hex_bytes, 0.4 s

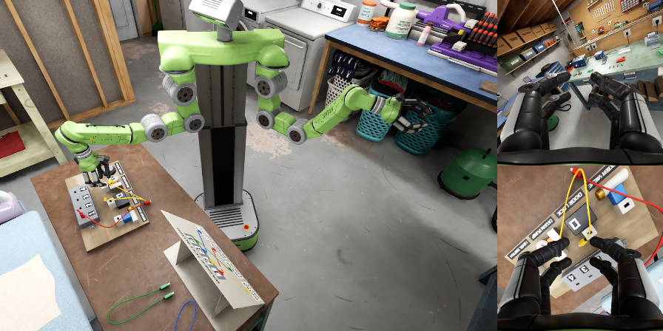R -585 911 773, 13 99 -2, -2 -1 -100, 30, tips 18 -23 146, 18 23 147, -18 23 146, -18 -22 147. L 652 536 787, 93 10 -35, -36 48 -80, 29, tips 18 23 147, 18 -23 146, -18 -23 146, -18 23 146. Base. Camera 1078, 4 71 70, 100 -6 0

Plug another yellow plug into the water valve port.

8167F98929EA76E1E6C2A8008008008008008008008008008008008007FE800804800800800C42800800800800800800800800800800800800800800800
